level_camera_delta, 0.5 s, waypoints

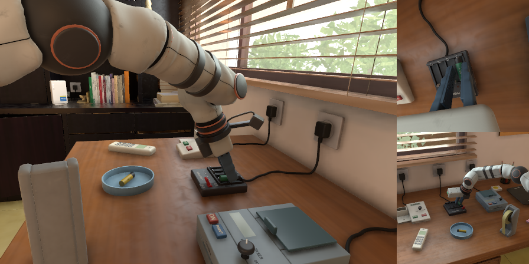R 84 240 509, 39 90 20, 25 10 -96, 18. Camera 283, 1 27 96, 100 -4 0

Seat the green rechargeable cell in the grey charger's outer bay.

R502487507500500500500
